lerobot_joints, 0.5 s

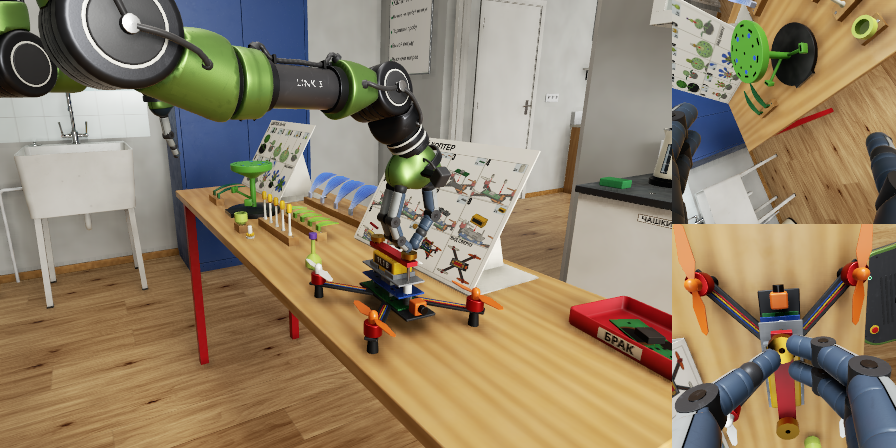R joints -2 7 81 -11 -50 -162, 565 -218 924, -3 1 -100, -98 20 3, 5, tips 0 -11 146, 12 11 146, -12 10 147. L joints 34 0 109 0 -103 0, 481 494 1065, 59 41 -70, -58 -39 -72, 126, tips 0 75 145, 12 -74 147, -12 -74 147. Torso joints 830. Base. Camera 52 -688 1148, 59 76 -27, 79 -62 -1
{"right_j1.pos": -2.1, "right_j2.pos": 6.7, "right_j3.pos": 80.6, "right_j4.pos": -11.0, "right_j5.pos": -50.4, "right_j6.pos": -161.9, "right_grip.pos": 4, "right_thumb_x.pos": 0.0, "right_thumb_y.pos": -11.4, "right_thumb_z.pos": 145.8, "right_index_x.pos": 11.5, "right_index_y.pos": 10.5, "right_index_z.pos": 146.3, "right_middle_x.pos": -11.5, "right_middle_y.pos": 10.4, "right_middle_z.pos": 146.5, "left_j1.pos": 34.2, "left_j2.pos": -0.2, "left_j3.pos": 109.1, "left_j4.pos": -0.2, "left_j5.pos": -103.1, "left_j6.pos": 0.1, "left_grip.pos": 100, "left_thumb_x.pos": 0.0, "left_thumb_y.pos": 75.2, "left_thumb_z.pos": 145.4, "left_index_x.pos": 11.5, "left_index_y.pos": -74.1, "left_index_z.pos": 146.5, "left_middle_x.pos": -11.5, "left_middle_y.pos": -74.1, "left_middle_z.pos": 146.5, "t1.pos": 829.7, "forward.pos": 0.0, "left.pos": 0.0, "turn_left.pos": 0.0}

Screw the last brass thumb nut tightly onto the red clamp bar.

{"right_j1.pos": -5.1, "right_j2.pos": 8.4, "right_j3.pos": 77.1, "right_j4.pos": -28.2, "right_j5.pos": -56.7, "right_j6.pos": -131.3, "right_grip.pos": 4, "right_thumb_x.pos": 0.0, "right_thumb_y.pos": -11.3, "right_thumb_z.pos": 145.9, "right_index_x.pos": 11.5, "right_index_y.pos": 10.6, "right_index_z.pos": 146.3, "right_middle_x.pos": -11.5, "right_middle_y.pos": 10.9, "right_middle_z.pos": 146.5, "left_j1.pos": 34.1, "left_j2.pos": -0.1, "left_j3.pos": 109.0, "left_j4.pos": -0.2, "left_j5.pos": -103.1, "left_j6.pos": 0.2, "left_grip.pos": 100, "left_thumb_x.pos": 0.0, "left_thumb_y.pos": 75.2, "left_thumb_z.pos": 145.4, "left_index_x.pos": 11.5, "left_index_y.pos": -74.1, "left_index_z.pos": 146.5, "left_middle_x.pos": -11.5, "left_middle_y.pos": -74.1, "left_middle_z.pos": 146.5, "t1.pos": 829.6, "forward.pos": 0.1, "left.pos": 0.0, "turn_left.pos": 0.0}
